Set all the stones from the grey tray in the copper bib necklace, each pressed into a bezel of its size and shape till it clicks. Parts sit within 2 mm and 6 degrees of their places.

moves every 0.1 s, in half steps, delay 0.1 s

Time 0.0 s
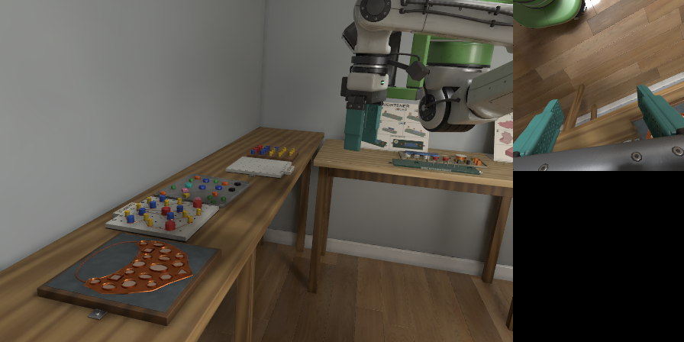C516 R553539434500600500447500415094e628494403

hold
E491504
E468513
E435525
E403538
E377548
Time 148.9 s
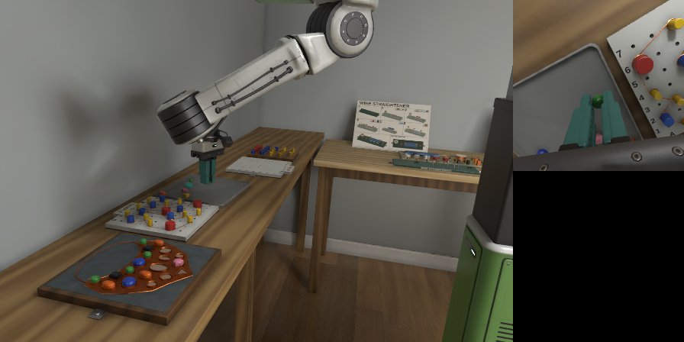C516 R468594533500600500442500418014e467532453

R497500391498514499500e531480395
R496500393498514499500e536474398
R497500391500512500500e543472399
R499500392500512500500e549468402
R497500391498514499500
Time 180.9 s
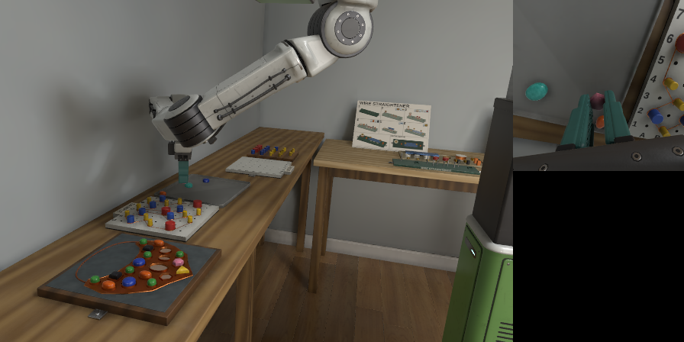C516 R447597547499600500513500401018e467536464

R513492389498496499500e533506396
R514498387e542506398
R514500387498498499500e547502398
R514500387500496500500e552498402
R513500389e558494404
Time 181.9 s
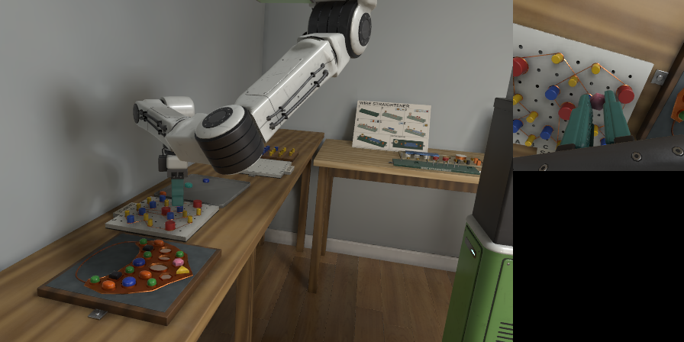C516 R455594485500600500519500402018e494535412

R513498389500496500500
R513498389
R513500389498498499500
R514500387498496499500
R513502389e574470461
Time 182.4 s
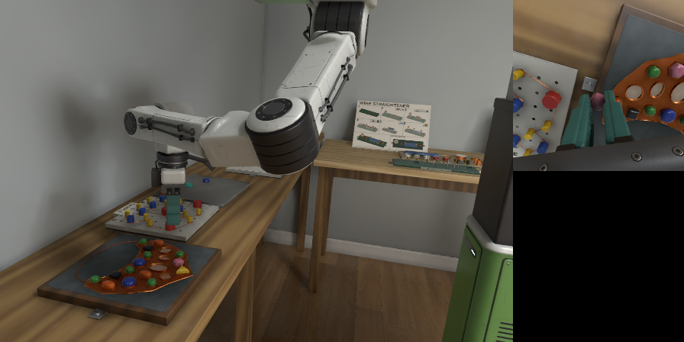C516 R458593458500600500522500402018e515528395

R511504387500496500500e570468466
R511510393
R512518401500498500500
R510520419500498500500
R507520440
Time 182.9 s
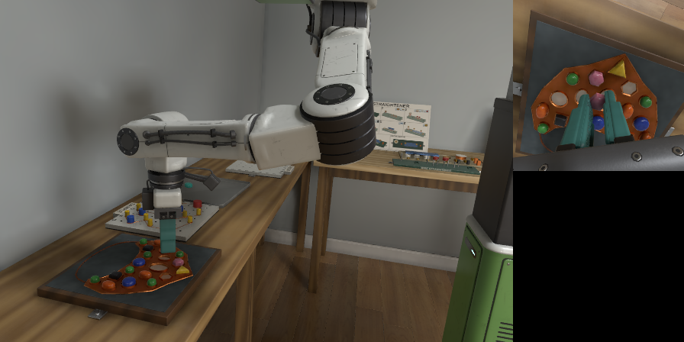C516 R462596427500600500525500403018e533522387

R503514463497498500500
R502506483
hold
hold
hold
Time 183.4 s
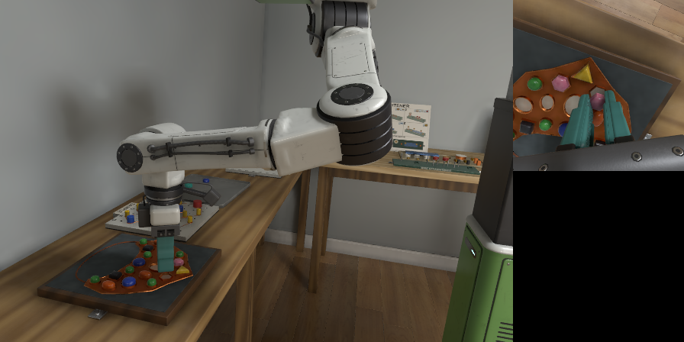C516 R463599418500600499526499403018e537522387

R499510502
R499520502
R500522500
R501516498502498501500
R500508500
R500502500500500500500
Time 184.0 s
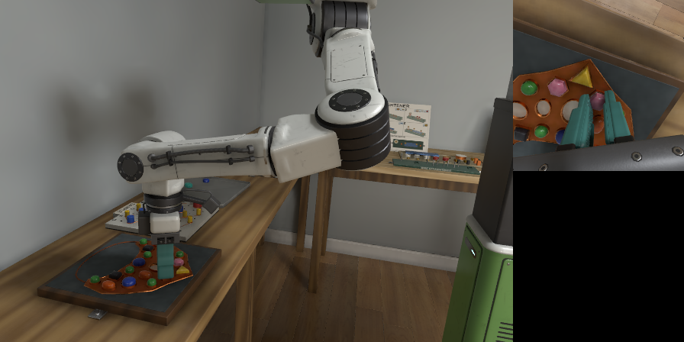C516 R463603418500600500526500404018e537524388

R500500500
hold
R502500501500500500510
R502500501500500500506
hold
hold
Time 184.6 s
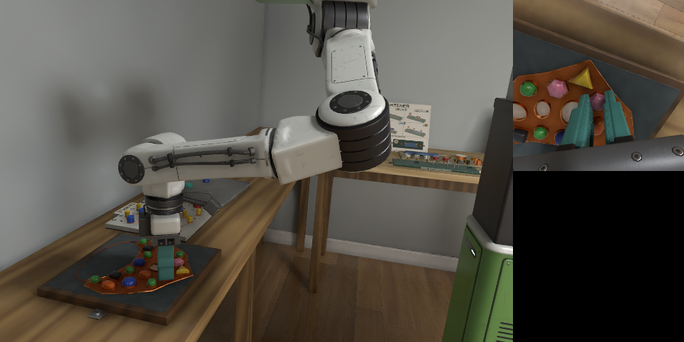C516 R463603418500600500526500404018e537525388

hold
hold
R499498502
R499490502
R499482504
R495484514e490490496
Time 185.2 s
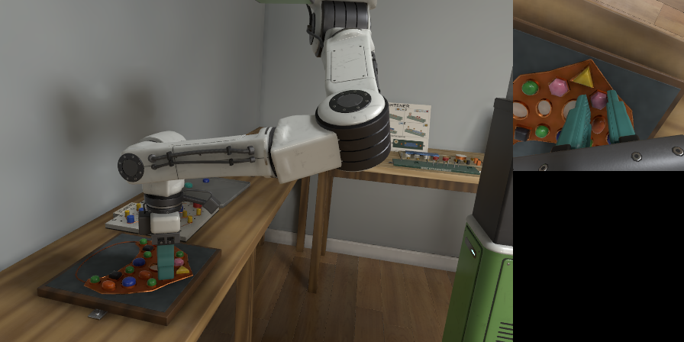C516 R463602418500600500526500404024e537524388

R493494526
R496506520
R499512507
R500516500
R500518500
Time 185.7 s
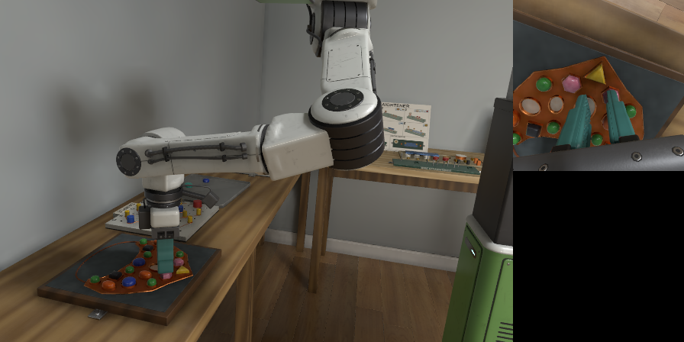C516 R462602422500600500527500404024e535524388

R500520500
hold
hold
R500502500503500500510
R500486506503502500500
R496472531502510501500
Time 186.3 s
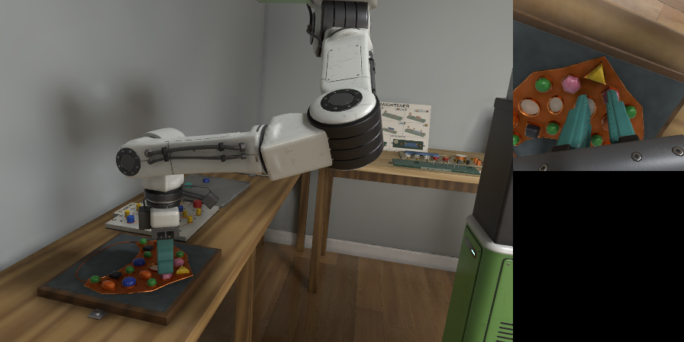C516 R462602422500600499527499404024e534524388

R494464561502518501500
R492468588500524500500e449492506
R491474601500526500500e434496511
R490484608500528500500e426504520
R490492608500528500500e423512531
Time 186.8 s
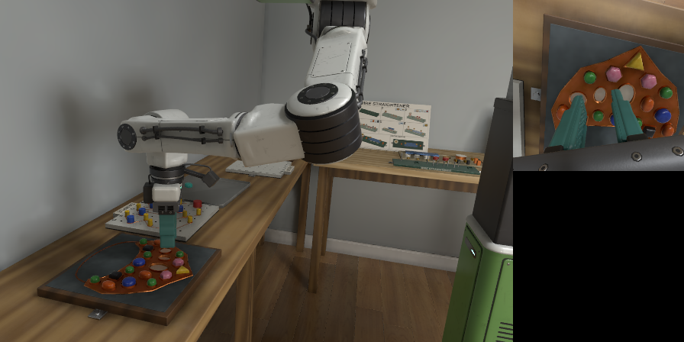C516 R460595439500600500510500401034e525523389

R490496611500528500500e419516538
R490500611500528500500e415518545
R490500611500528500500e414516552
R489500610500528500500
R490500611501528498500
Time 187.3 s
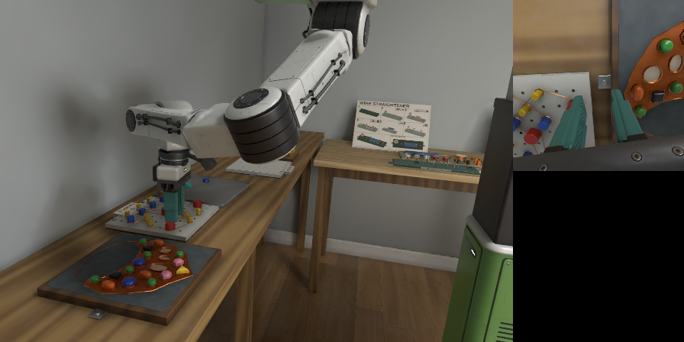C516 R457594468500600499484499401034e503526400

R490500611503528500500
R490498611502528501500
R489500610500528500500e425504583
R489500610500528500500e428498588
R489498610502528501500e435498592
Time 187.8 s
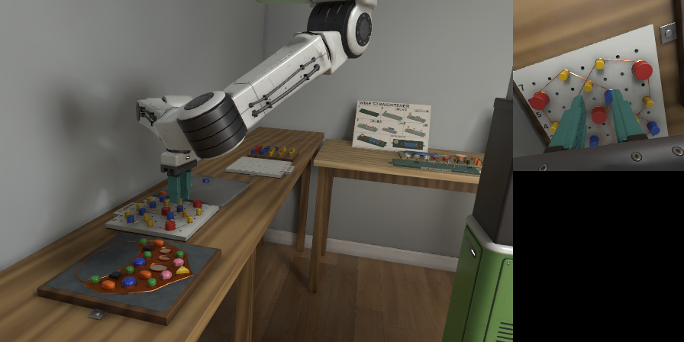C516 R454594498501600500459500409034e482530420

R490498611502530501500
R490500611502528501500
R492500610500528500500
R490500608500528500500e461488605
R489498610502528501500e466484606
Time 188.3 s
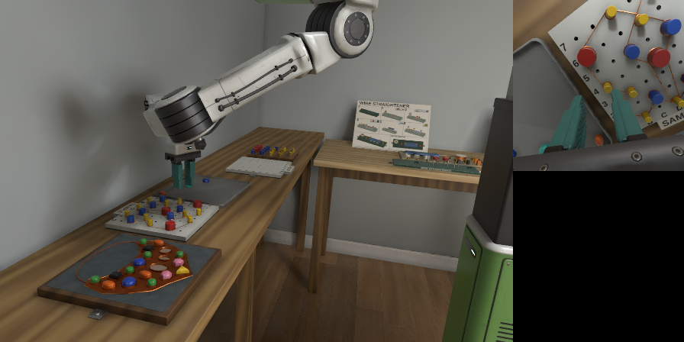C516 R452594527501600500437500422034e467529446

R489500610502528501500e476486606
R490506611502528501500e484490609
R491514607502528501500e493490608
R492526597502528501500e502496600
R490534584502524501500e510500591
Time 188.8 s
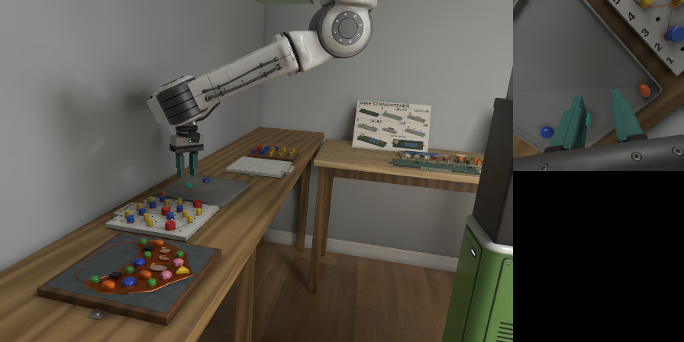C516 R449595556500600500419500441034e461526475

R491536564502518501500
R494528543502514501500
R496516520
hold
hold
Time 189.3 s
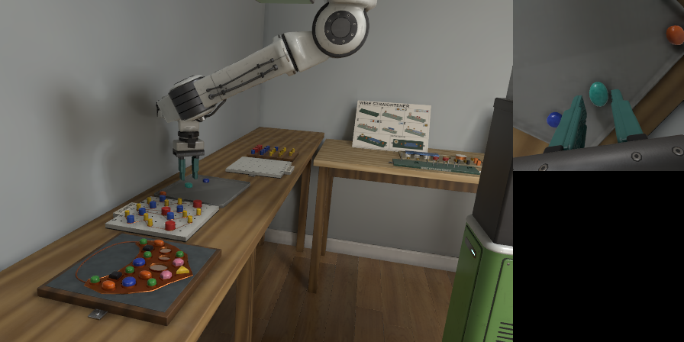C516 R447603572500600500411500455034e464526492

R501500498500500500500
R501502498
R502514501
R502524501
R503524500
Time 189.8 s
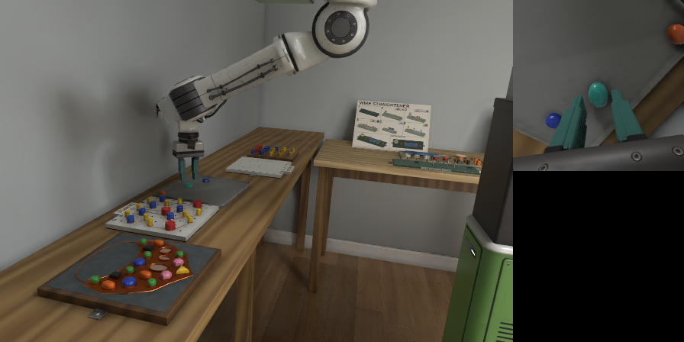C516 R447604572500600500411500455034e464527493

R498518499
R500510500
hold
hold
hold
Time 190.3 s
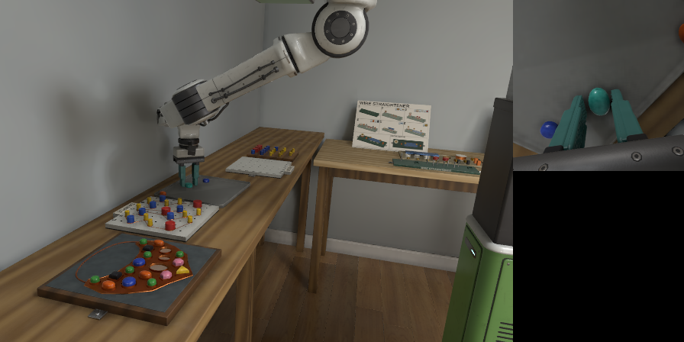C516 R447608572500600500411500455034e465529494

hold
R500498500500500500466
hold
hold
hold
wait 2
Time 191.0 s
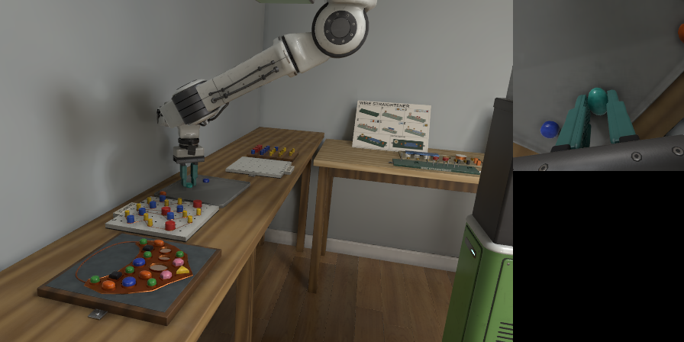C516 R447608572500600500411500455024e465529494

R500498500
R500484500
R500468494500498500500
R502456473500494500500
R504452447500490500500e479484436
R505454422500486500500e480486413
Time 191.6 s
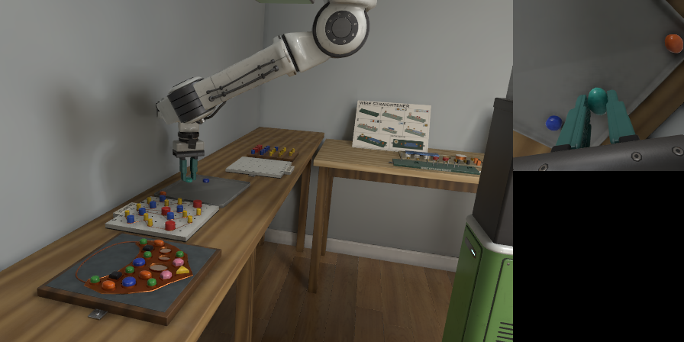C516 R448602570500600500412500453024e464527490

R507460407498484499500e488494402
R508472397498482499500e498502397
R507484395498482499500e507506395
R507494392498482499500e516508394
R507500392498482499500e523508395
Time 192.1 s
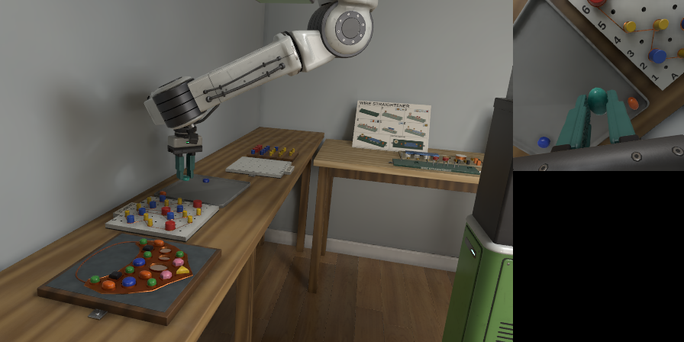C516 R449593543500600500421500439024e461526464

R508502390498484499500e530508396
R507500392500484500500e536504398
R509498393500482500500e540500400
R509500393498482499500e545498404
R507500392498482499500e552496407
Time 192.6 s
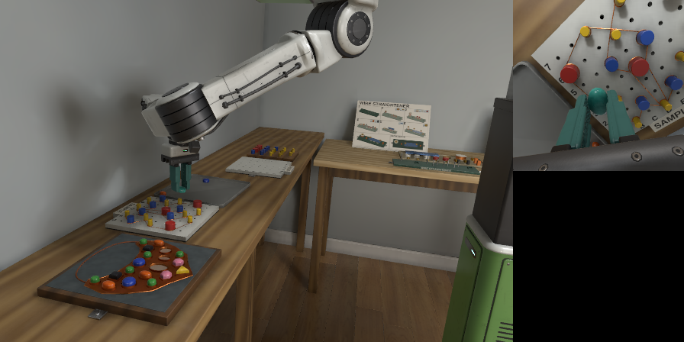C516 R451594514499600500431500427024e470528436

R507498392500482500500e558492410
R507498392500484500500e561488412
R506500393498484499500
R507500395498482499500
R509500393500482500500
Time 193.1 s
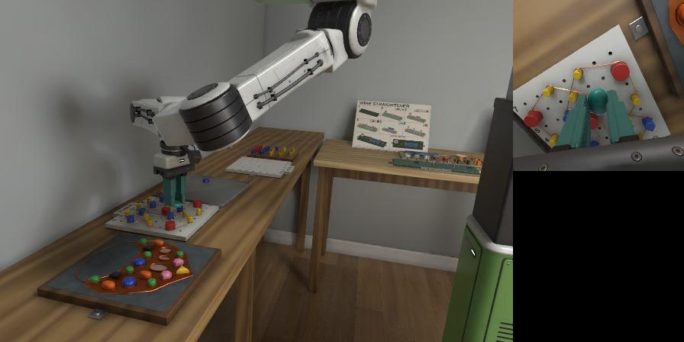C516 R453594485500600500444500417024e486526412

R507500392500482500500
R507498392500482500500e573478441
R507500392498484499500e570476447
R507500392498484499500e572478454
R507502395500482500500e574484461
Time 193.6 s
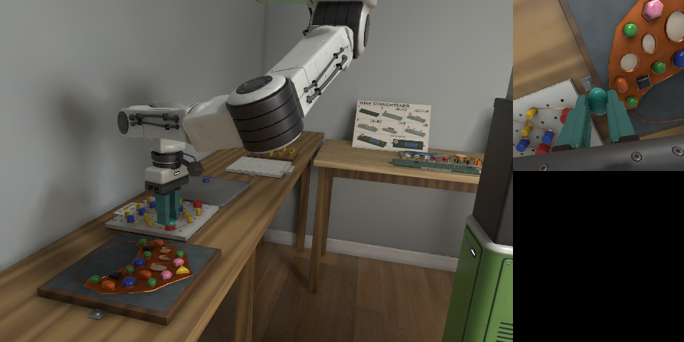C516 R455594456500600500458500409024e506521395

R507506395500482500500e570482466
R508514400500484500500
R506520412500486500500
R504520432499488502500
R503518452497492500500
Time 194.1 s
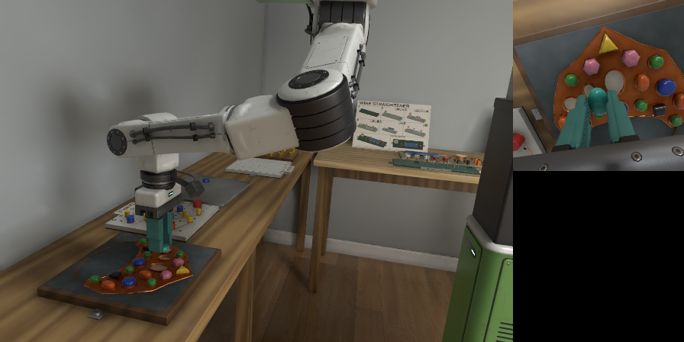C516 R457597430500600500472500404024e523518387

R503510476498496499500
R501502493500498500500
hold
hold
R499510502
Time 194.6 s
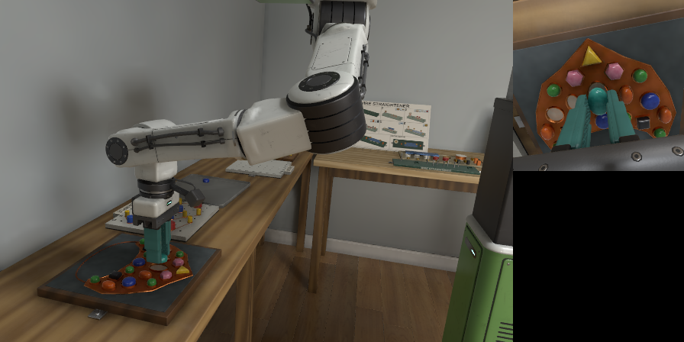C516 R457599426500600500475500403024e527519387

R499520502
R499522502
R500516500
R500510500
hold
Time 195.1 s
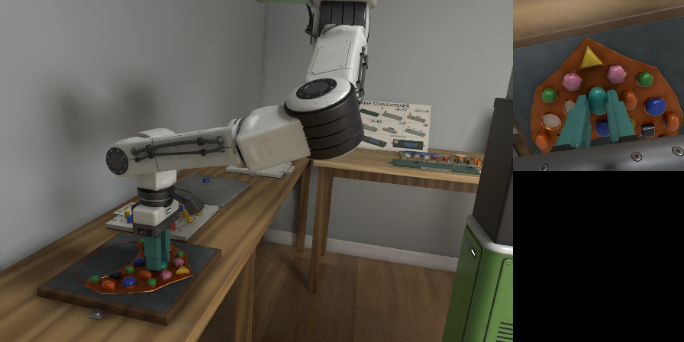C516 R457603426500600500475500403024e526521388

R500500500
hold
R500500500500502500510
R500500500500502500507
hold
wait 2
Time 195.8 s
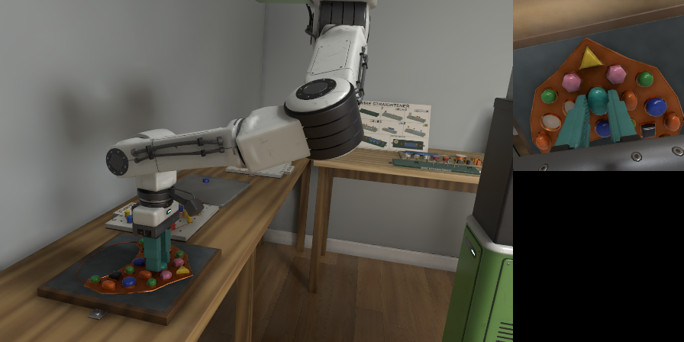C516 R457603426500600500474500404030e526521388

hold
R500498500
R500490500
R502482504
R507486519
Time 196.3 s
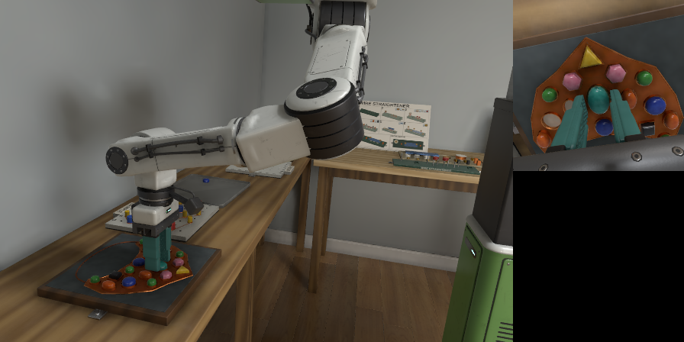C516 R457602426500600500474500404031e526521388

R509494532
R507506525
R502512510
R500516500
R500520500
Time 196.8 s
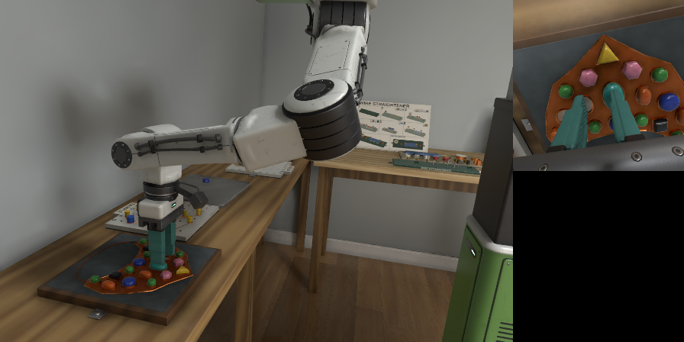C516 R458602431500600499474499403031e526521388

hold
R499518502
hold
hold
R499502502e501498498
R500488506e498490496
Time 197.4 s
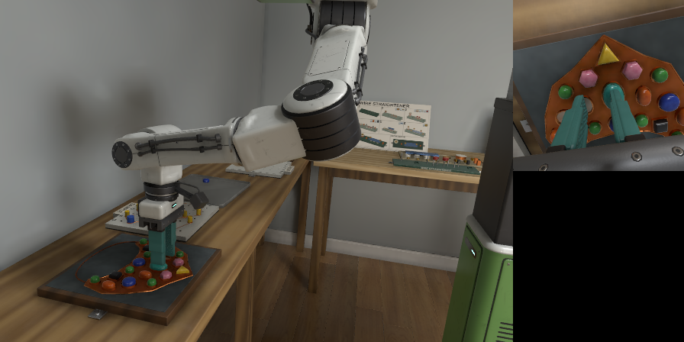C516 R458602431500600498474498403031e525521388

R499472531
R500464558
R501468584
R502474598
R501482605
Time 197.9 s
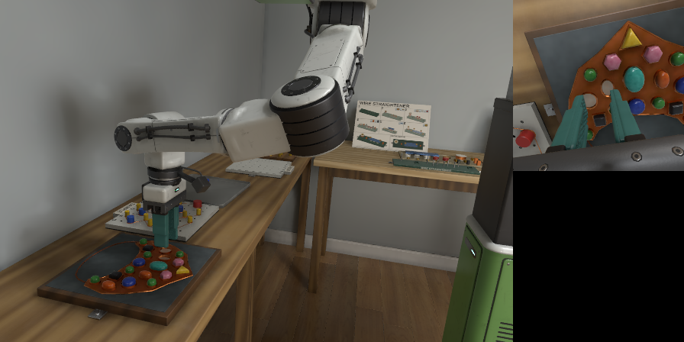C516 R458596442500600500474500403031e520521389

R501492608500498500500e433522537
R501498608e431526546
R501500608e431528551
R501500608e433530558
R504500607e433530564
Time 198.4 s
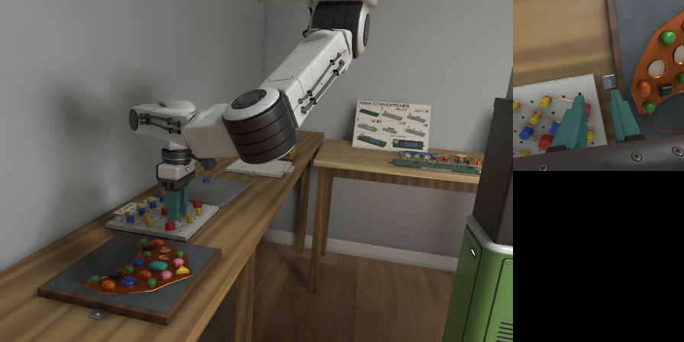C516 R459594470500600499475499403031e502527400

R503500606e435528571
R500500606e438526576
R501498608e442524582
R501500608e445522584
R503500606e449518588
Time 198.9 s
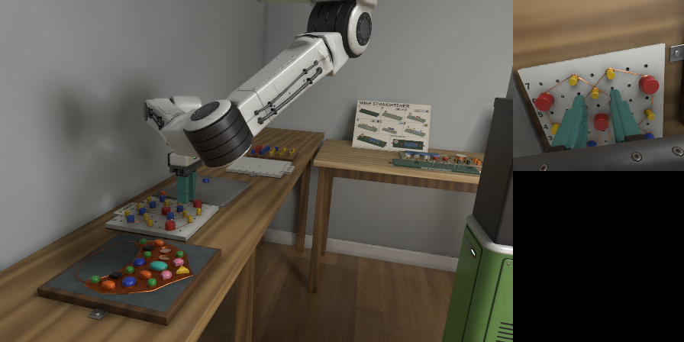C516 R459594498500600499475499403031e485534420

R503500606e452514591
R503500606e458510593
R501500608e464508596
R501498608502498501500e468504597
R501500608e472500598
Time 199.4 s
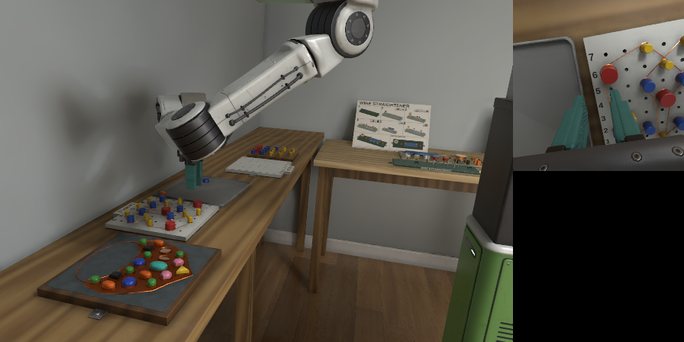C516 R459594527500600499475499403031e473538446

R500500606e477494599
R501498605e481490600
R501498605e487488600
R501500608e492486603
R501508608e500484603
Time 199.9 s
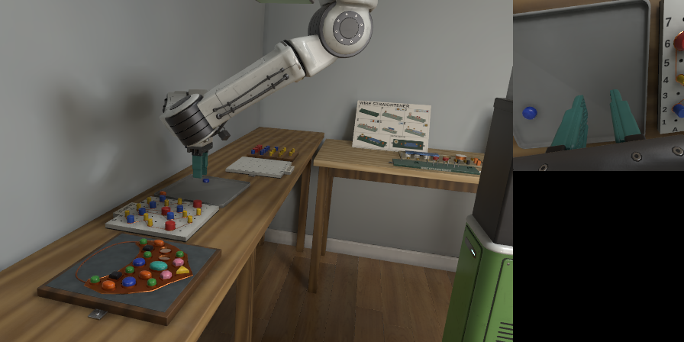C516 R460594555500600499476499403031e467536473

R500516603e509486601
R499526592e516488594
R501534581
R500534561
R498528541
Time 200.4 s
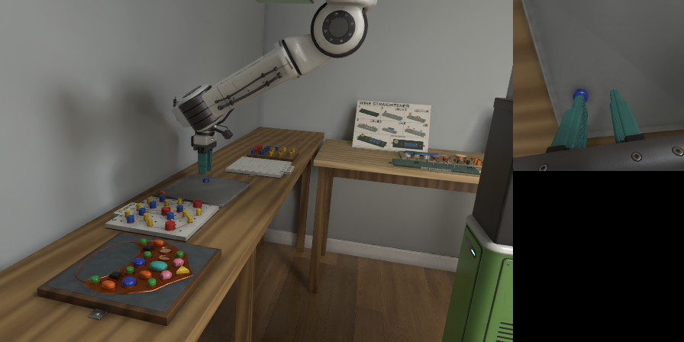C516 R460599581500600499476499403031e469532500

R497516521
R499504507
hold
hold
hold
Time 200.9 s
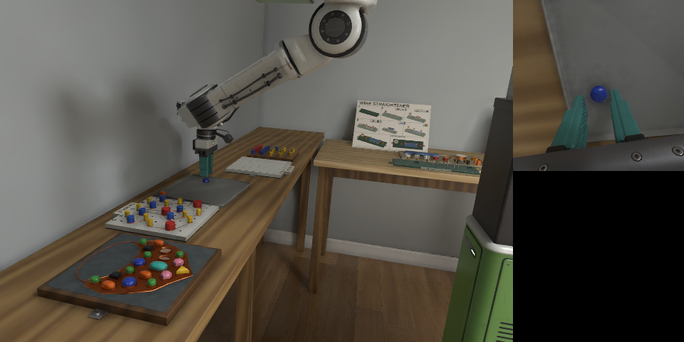C516 R460603587500600500476500403031e472532506

hold
hold
R498500499
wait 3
R501512498
R500526500
R502526501
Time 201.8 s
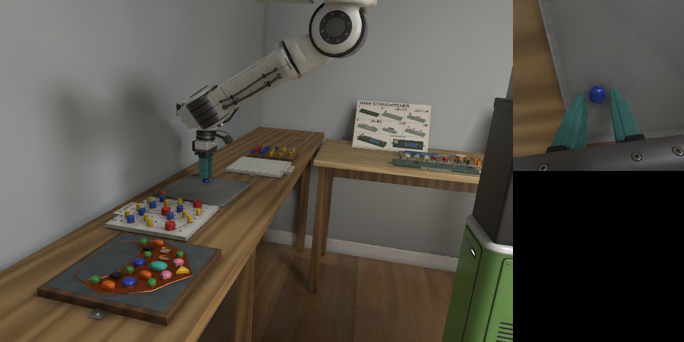C516 R460605586500600500476500403031e472533506

R502518501
hold
hold
hold
R500500500500500500469
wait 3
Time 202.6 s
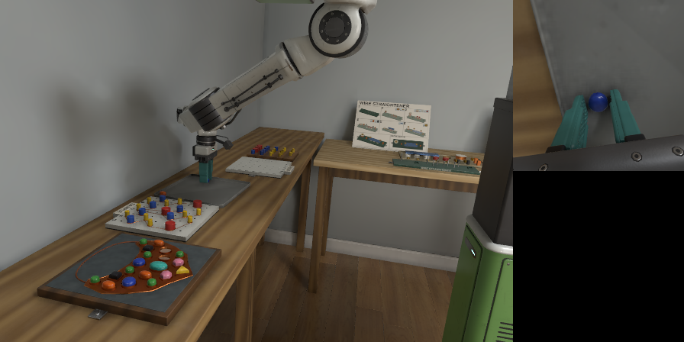C516 R460608587500600500475500403031e474534506

hold
hold
hold
hold
R500490500
R500476500
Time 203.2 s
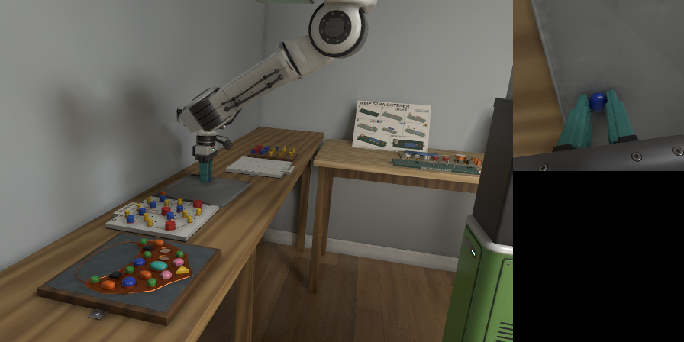C516 R460608587500600500475500403022e474534506

R498460485
R497452458e473492449
R498452429500502500500e469498420
R500456406e474506402
R500466394500504497500e483512392
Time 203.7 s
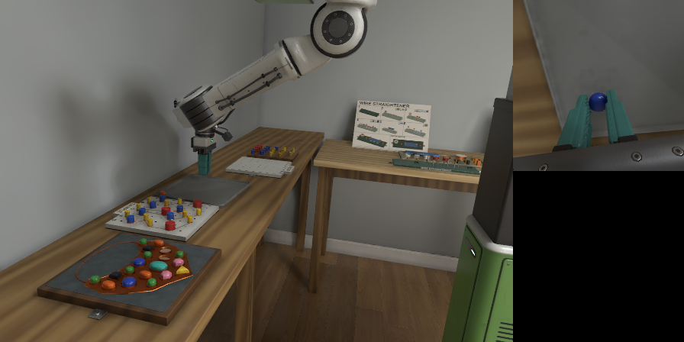C516 R460598579499600500475500403022e469533496

R497480388e493514390
R497492385498502499500e501514389
R498500384497504500500e508514390
R498502384e517512390
R498502384498502499500e523508389
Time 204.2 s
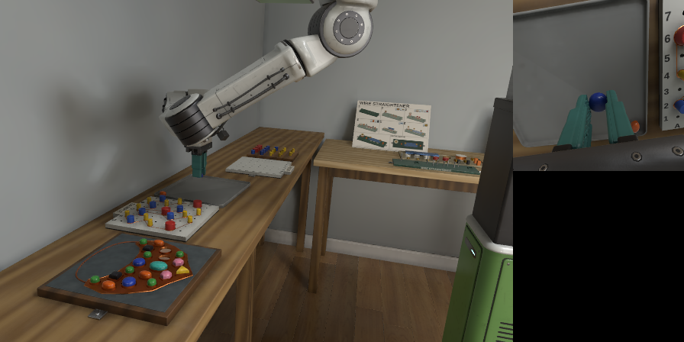C516 R459593550499600501472500404022e467536467

R498500384498504499500e527502391
R498500384e533498393
R498500384498502499500e540494394
R498500384498502499500e546490396
R497500385498504499500e549484399
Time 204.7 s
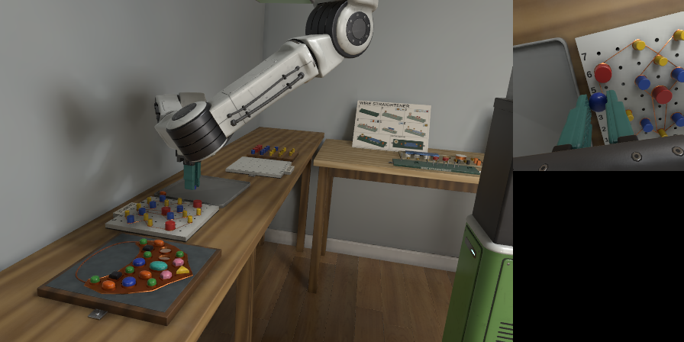C516 R458594519500600500470500405022e475537438

R497500385e553480403
R497500385500502500500e558478407
R497500385500504500500e562474414
R497500385e566472419
R497498385498502499500e567470426
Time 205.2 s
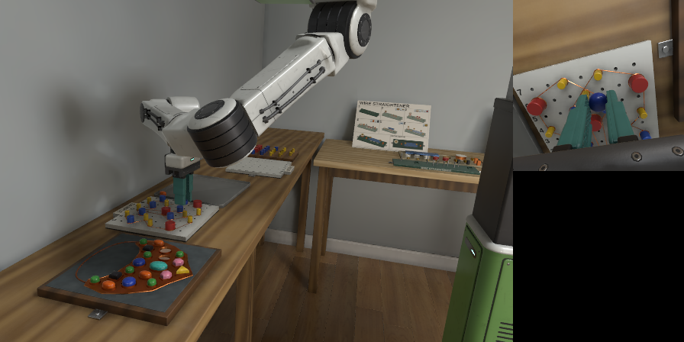C516 R457594489500600500467500406022e490532412

R498500387498502499500e568470435
R497504388500504500500e570470442
R497512391e568472450
R496518398500502500500
R496520417
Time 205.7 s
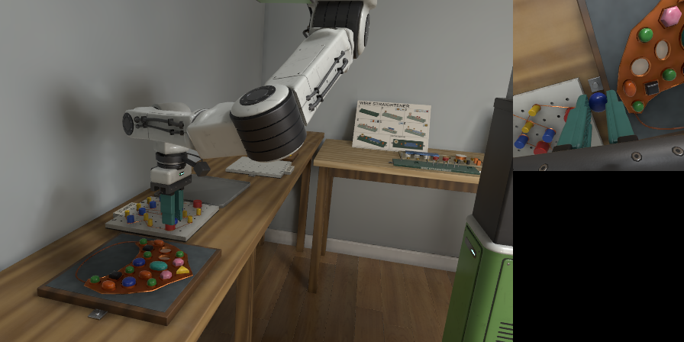C516 R457595459500600500464500407022e509524395

R499520438
R499514462
R499506483
hold
hold
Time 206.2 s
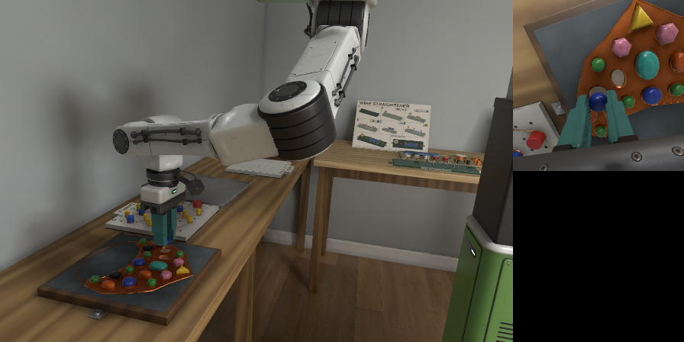C516 R456599444500600500464500407022e517522391

R502498501500502500500
hold
hold
R500510500
R500520500
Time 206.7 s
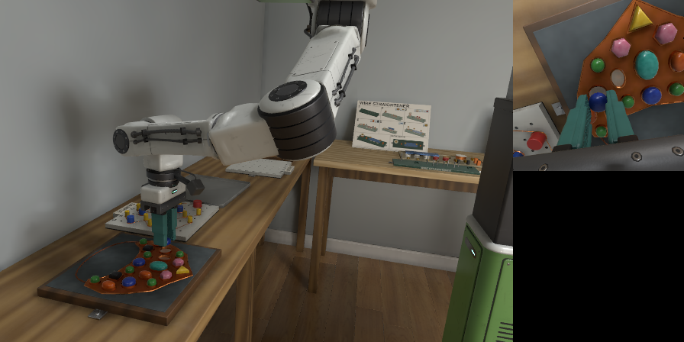C516 R456599444500600500463500407022e517522391

R502522501
R500516500
R500508500
hold
hold
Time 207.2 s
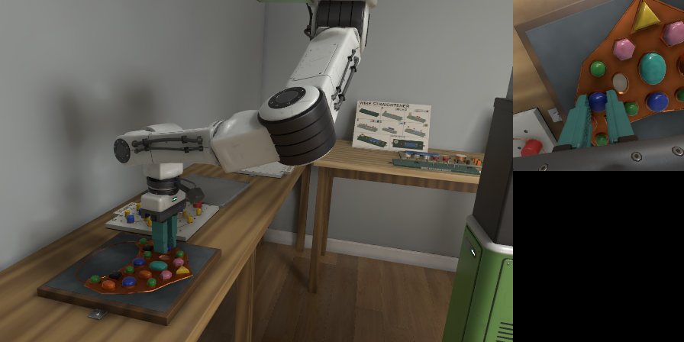C516 R456603444500600500463500407022e518524392

R500502500500500500510
R500500500500500500506
R500500500
hold
hold
hold
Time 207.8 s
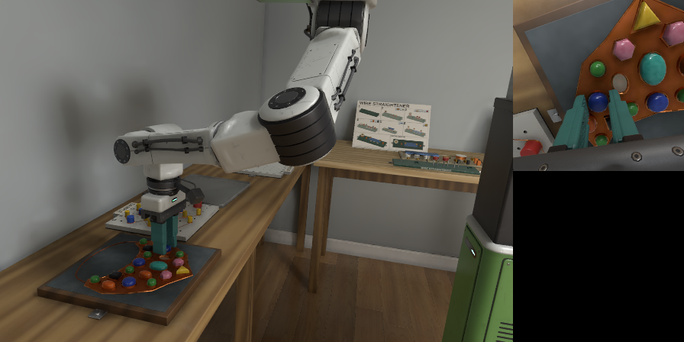C516 R456604444500600500463500407028e518525392

R500494500
R502484501
R504482511
R509490526
R510500528
R507510517
